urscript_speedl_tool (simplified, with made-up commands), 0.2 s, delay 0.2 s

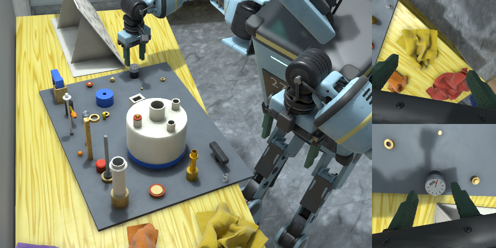R -126 1007 1461, 0 100 0, -75 0 -66, 54. L 269 749 775, 0 100 0, 69 0 -73, 110. Base. Camera 1911, 4 67 74, 100 -6 0

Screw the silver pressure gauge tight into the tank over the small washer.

right: speedl(in_tool([0.002, 0.001, 0.023, 0.00, 0.00, 0.00]), a=5)
right: rq_move(130)
left: speedl(in_tool([0.000, 0.000, 0.000, 0.00, 0.00, 0.00]), a=5)
left: rq_move(0)
set_base([0.000, 0.000, 0.00])
